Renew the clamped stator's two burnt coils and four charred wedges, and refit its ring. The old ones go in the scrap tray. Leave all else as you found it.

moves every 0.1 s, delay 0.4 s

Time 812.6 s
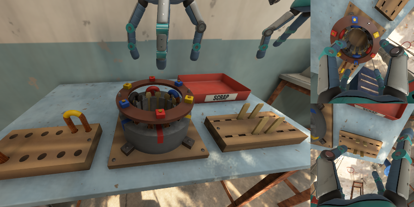C536 R578514315500600500592500460079t500450623i595500610m500543623r405500610e632458268 L506516311500600500599500488097t500557624i553500624m500447624r447500624e435462298 E500536

Rt500512500m500494500 L499507499
Rt500512500m500494500 L500502499
Rt500512500
Rt500509497i501500499m500483494r499500499 L500499499
Rt500503500m500499500r498500498
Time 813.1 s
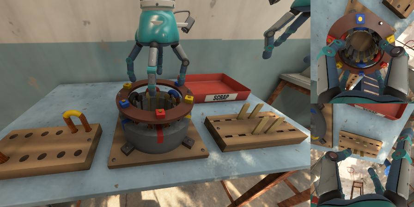C536 R578514315500600500592500460050t500464623i595500610m500527624r405500610e632458268 L504528315500600500599500485101t500557623i557500623m500443623r443500623e434468298 E500536

Rt500502500i502500498
hold
L500497499
L500497498
hold
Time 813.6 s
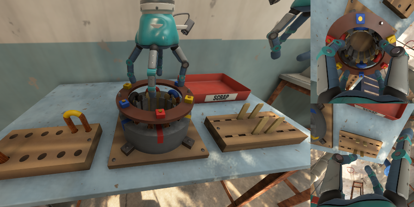C536 R578514315500600500592500460032t500475623i594500610m500520622r406500610e632458268 L504528315500600500599500485101t500557623i557500623m500443623r443500623e434468298 E500536

hold
hold
L499502500
L499507500
L499512500
L499514500501500500500
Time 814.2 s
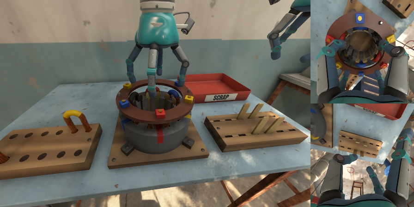C536 R578514315500600500592500460034t500476623i595500610m500524623r406500610e632458268 L504528314500600500599500485101t500557623i557500623m500443623r443500623e434468298 E500536

L499513500
L500511499
L500508499
L500505499
L500502499
